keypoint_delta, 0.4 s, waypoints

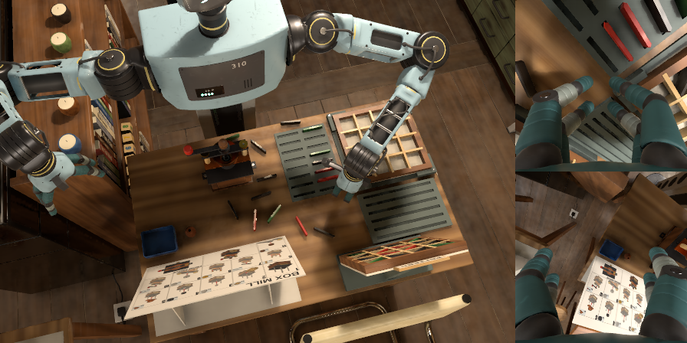R -439 879 306, 0 100 0, 73 0 68, 112, tips 19 -66 131, 19 66 131, -19 66 131, -19 -66 131. L 236 1168 396, -1 100 1, 48 -1 88, 18, tips 18 17 131, 19 -17 132, -19 -17 131, -19 17 131. Base. Camera 1232, -2 93 36, 100 2 0

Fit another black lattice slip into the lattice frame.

R500500500500500501500500501r500500500 L443511389497499496505499502i500500500m500500499r500500501 B500500500
